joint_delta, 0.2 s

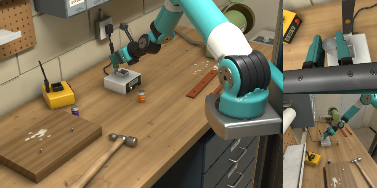R joints 75 60 91 -28 -24 151, 512 -689 146, 61 -61 -50, -70 -71 1, 24. Torso joints 841. Camera 638 830 853, -13 -86 -50, -99 16 -2

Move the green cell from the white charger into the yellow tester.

R481507495444528449476
